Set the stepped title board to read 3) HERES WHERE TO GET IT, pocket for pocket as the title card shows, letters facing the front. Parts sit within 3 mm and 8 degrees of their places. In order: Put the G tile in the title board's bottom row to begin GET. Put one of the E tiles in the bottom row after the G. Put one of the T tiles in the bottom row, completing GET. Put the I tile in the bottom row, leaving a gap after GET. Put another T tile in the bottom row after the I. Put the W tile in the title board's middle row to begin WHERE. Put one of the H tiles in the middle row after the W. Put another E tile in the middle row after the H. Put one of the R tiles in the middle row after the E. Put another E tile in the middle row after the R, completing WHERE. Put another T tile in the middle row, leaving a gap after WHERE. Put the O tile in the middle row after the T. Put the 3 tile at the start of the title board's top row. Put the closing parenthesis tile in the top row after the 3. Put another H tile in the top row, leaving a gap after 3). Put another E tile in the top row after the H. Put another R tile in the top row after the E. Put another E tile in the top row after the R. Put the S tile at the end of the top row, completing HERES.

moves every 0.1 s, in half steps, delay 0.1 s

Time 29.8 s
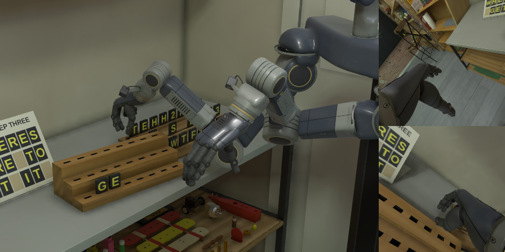C521 R454678710494600505427492568020t515529625i523565625m506564625r490540566l478539560e534680674 L515646561500600500591500541096t515512623i521394624m504394625r487393622l472396602e563641624

R510498606502496502500
R510500606500496502500
R508500608500496500500
R508502608500496500500
R510506606
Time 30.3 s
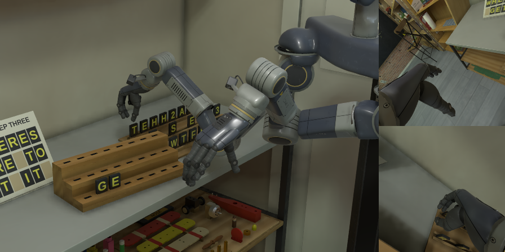C521 R456678740495600505424493565020t515529625i523565625m506564625r490540566l478539560e530677686 L515646561500600500591500541096t515512623i521394624m504394625r487393622l472396602e563641624

R509516598502498502500
R507530582
R506538560
R506544531
R503538510
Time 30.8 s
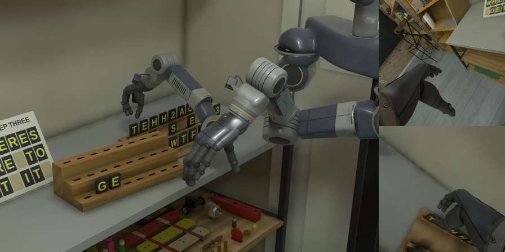C521 R457686763494600505423492563020t515529625i523565625m506564625r490540566l478539560e529674697 L515646561500600500591500541096t515512623i521394624m504394625r487393622l472396602e563641624

R502520500
hold
hold
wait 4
R502498498
hold
